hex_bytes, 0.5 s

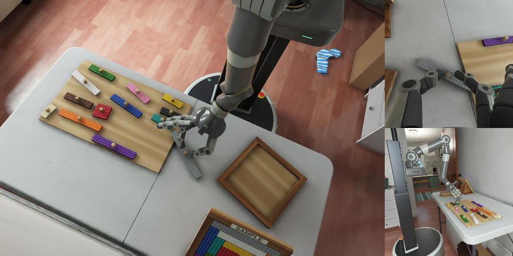R 87 955 370, -45 79 -42, -77 -11 63, 25, tips 0 -25 176, 30 124 157, 0 23 178, -30 124 157. Camera 1015, 9 90 42, 99 -10 0

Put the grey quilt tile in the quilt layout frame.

7797F18C1800800800D58800800800800800800800800800800800800
